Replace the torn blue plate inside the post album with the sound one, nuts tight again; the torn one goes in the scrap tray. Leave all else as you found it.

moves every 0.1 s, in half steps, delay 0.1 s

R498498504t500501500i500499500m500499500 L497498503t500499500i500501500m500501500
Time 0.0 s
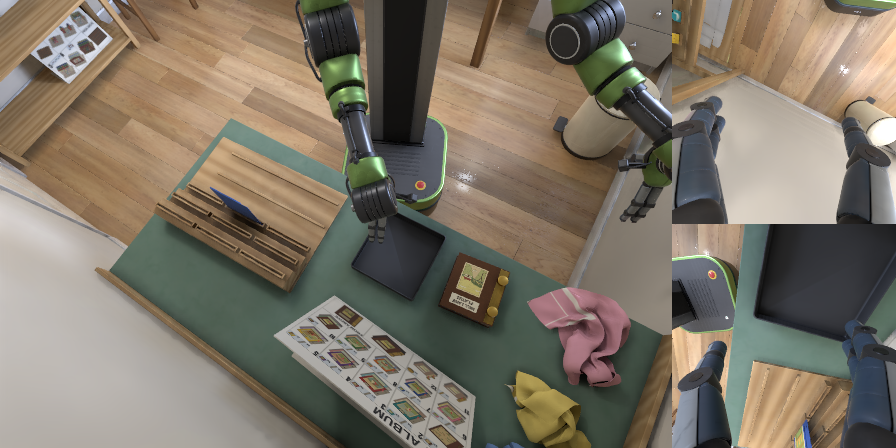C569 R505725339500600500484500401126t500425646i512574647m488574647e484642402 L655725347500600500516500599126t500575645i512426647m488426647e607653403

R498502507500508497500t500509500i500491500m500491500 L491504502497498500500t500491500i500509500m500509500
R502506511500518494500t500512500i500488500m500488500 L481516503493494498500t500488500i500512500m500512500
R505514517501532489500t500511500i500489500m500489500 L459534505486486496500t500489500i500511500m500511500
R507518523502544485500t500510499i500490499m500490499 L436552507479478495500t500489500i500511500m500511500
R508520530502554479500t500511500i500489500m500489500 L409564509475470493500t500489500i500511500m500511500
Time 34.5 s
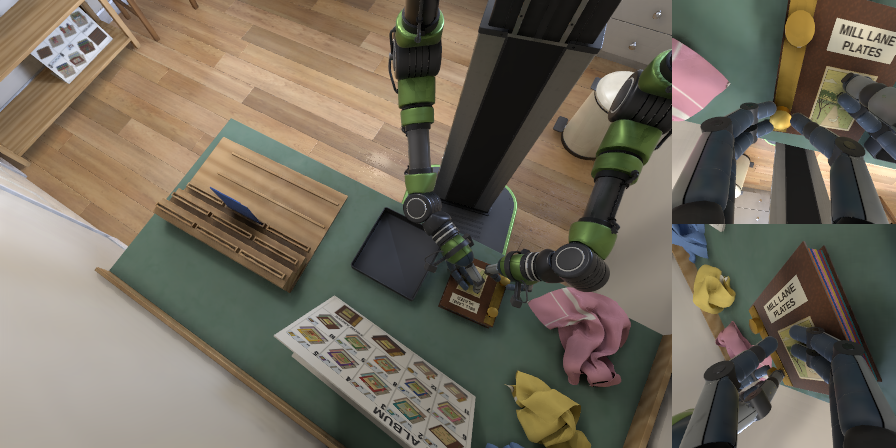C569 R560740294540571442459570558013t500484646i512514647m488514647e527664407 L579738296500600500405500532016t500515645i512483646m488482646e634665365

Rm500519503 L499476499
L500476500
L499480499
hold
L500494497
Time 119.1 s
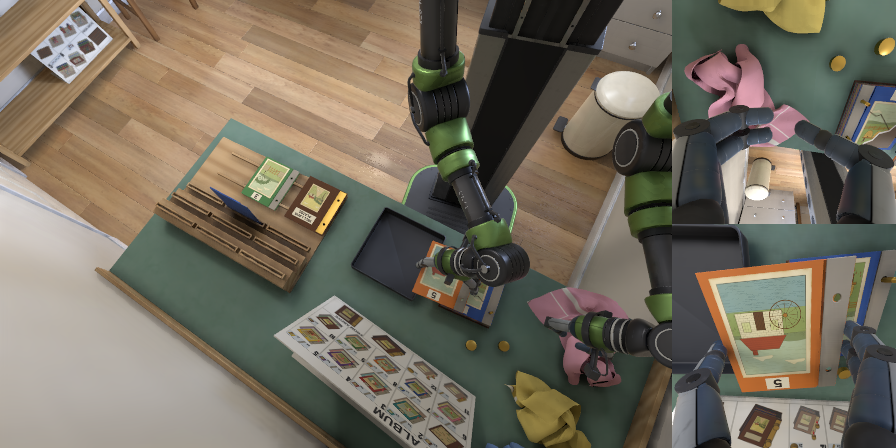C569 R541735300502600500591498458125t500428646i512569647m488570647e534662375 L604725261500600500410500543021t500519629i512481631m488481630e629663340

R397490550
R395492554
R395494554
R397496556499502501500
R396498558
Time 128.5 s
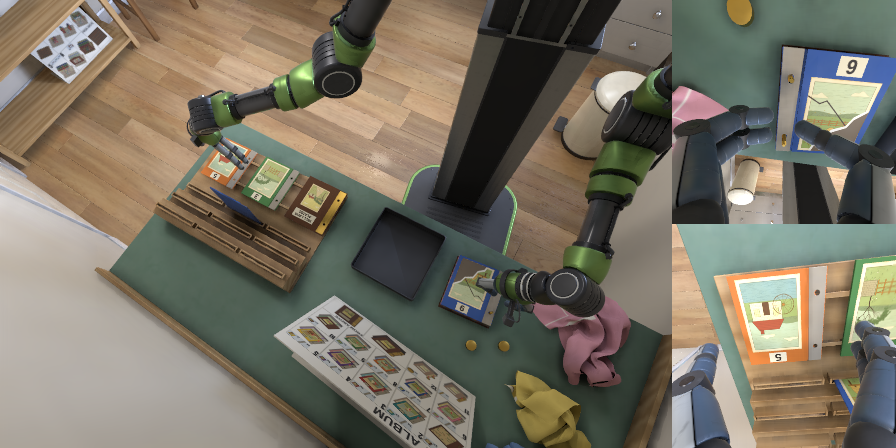C569 R388735396501600500586499450126t500418641i512581642m488581642e485655394 L576741286500600500410500543021t500519629i512481631m488481630e629665354

L503510500
L501522501
L503532503500498500500
L503534503
R503498500 L503530500
L503524500
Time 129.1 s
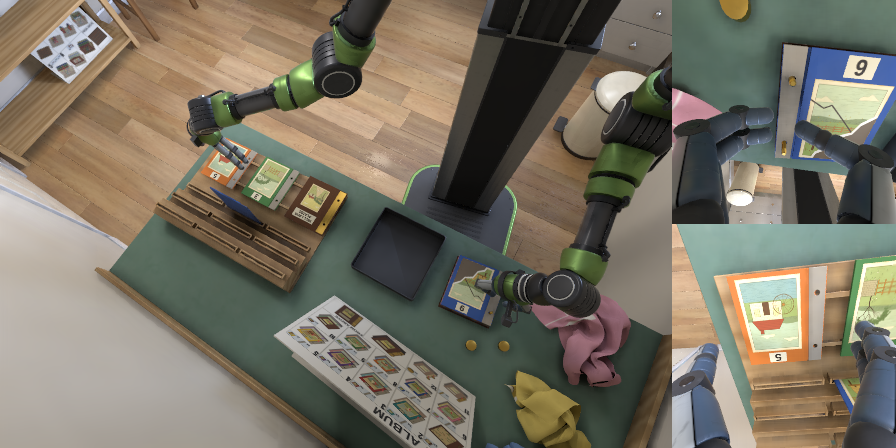C569 R388735396501600500586499450126t500418641i512581642m488581642e485655394 L576746286500600500410500543021t500519629i512481631m488481630e628665353

L503518500
L501516501
hold
hold
Lt500502501
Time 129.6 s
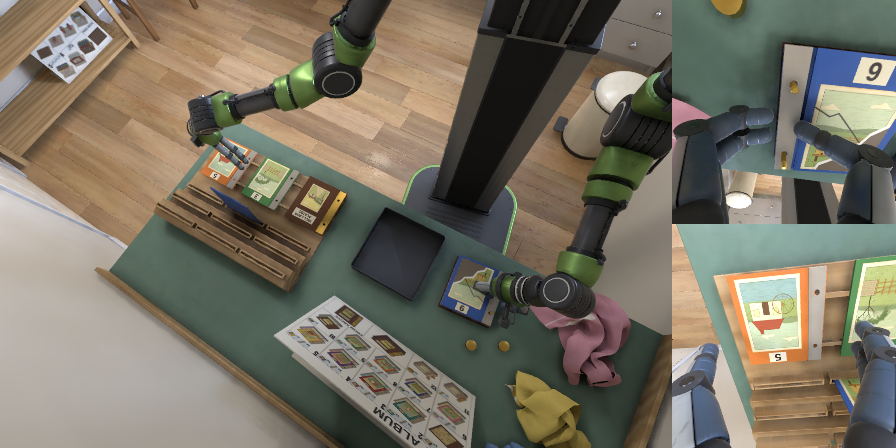C569 R388735396501600500587499450126t500418641i512581642m488581642e485655394 L576749286500600500410500543019t500518628i512481631m488481630e628665352

L503504503t500503502
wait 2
Lt500504503
Lt500497502i500505500m500505500
L501504504
Lt500496501i500505500m500505500
Lt500496501i500505500m500505500
Lt500500501i500501499m500501499
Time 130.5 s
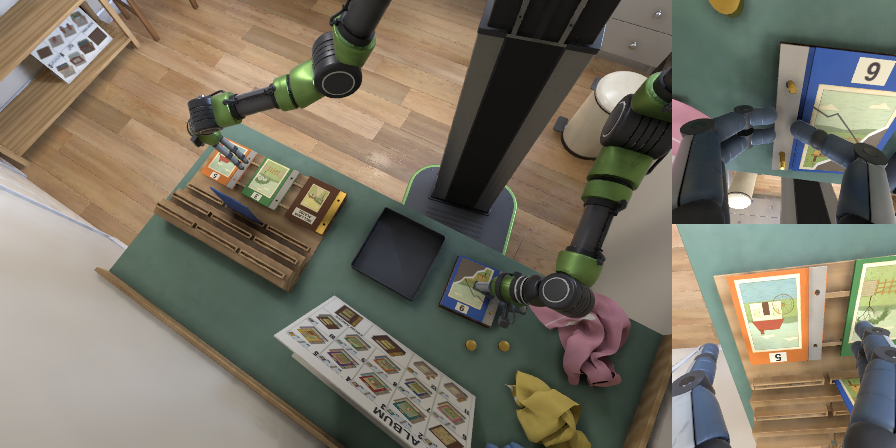C569 R388735396501600500586499450126t500418641i512581642m488581642e485655394 L576749286500600500410500543012t500514629i512485631m488485631e628665352

Lt500498499i500503498m500503498
Lt500496497i500504497m500504497
hold
Lt500496498
hold
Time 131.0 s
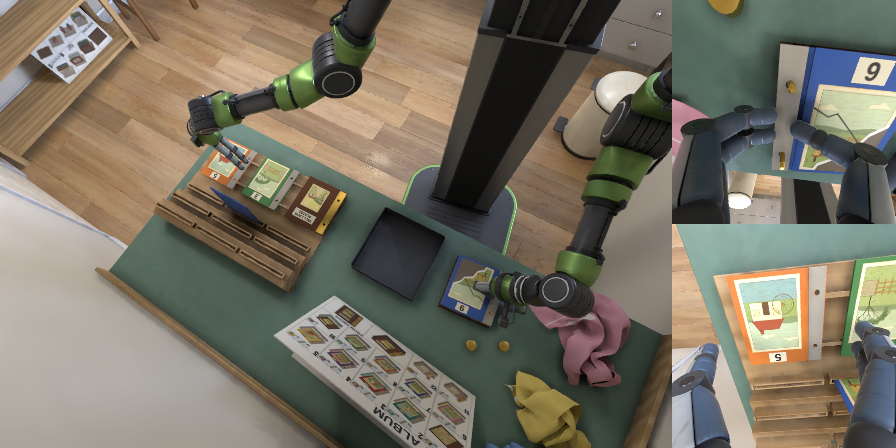C569 R388735396501600500586499450126t500418641i512581642m488581642e485655394 L576749286500600500410500543012t500515628i512485631m488485631e628665352

L503502503
L503500503
L503496503
L504494502
hold
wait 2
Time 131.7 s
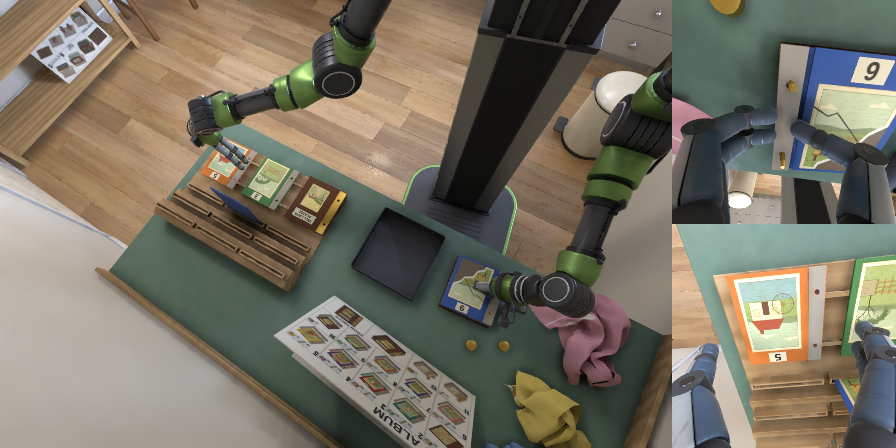C569 R388735396501600500587499450126t500418641i512581642m488581642e485655394 L576749286500600500410500543012t500515629i512486630m488486630e628665352

L501498501
hold
L501498501
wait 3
L501498501
L500498500
hold
L501496499
L503492500
L503488500
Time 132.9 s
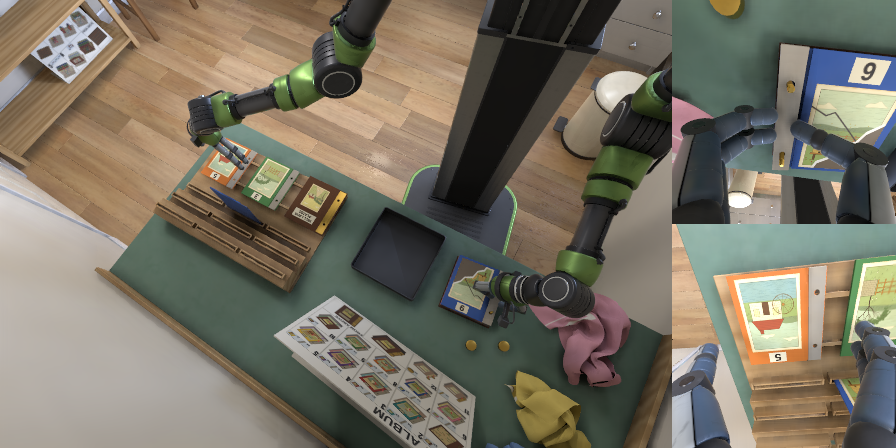C569 R388735396501600500586499450126t500418641i512581642m488581642e485655394 L576748286500600500410500543012t500515629i512486630m488486630e628665352

L501486501
L501484501
L501484501
L503482500
L503482500
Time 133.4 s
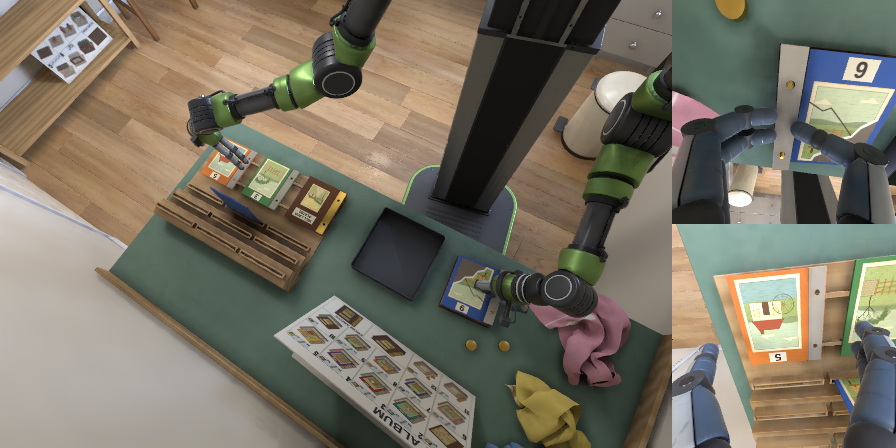C569 R388735396501600500586499450126t500418641i512581642m488581642e485655394 L576745286500600500410500543012t500515629i512486630m488486630e628665353

L503482500
L501480501
L501478501
L501482501
hold
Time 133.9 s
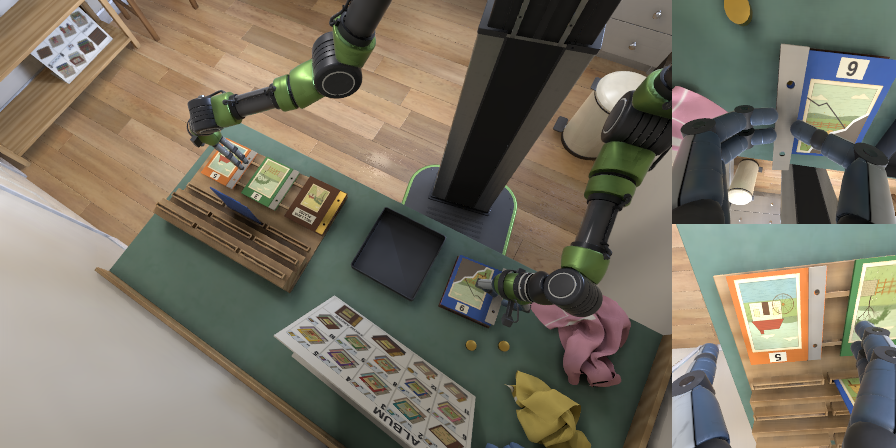C569 R388735396501600500586499450126t500418641i512581642m488581642e485655394 L576741286500600500410500543012t500515629i512486630m488486630e629665354

hold
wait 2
R518498490 L503488500
R535498476 L506476497
R563500457 L518464487500502500500
R587500438 L533458473500504500500
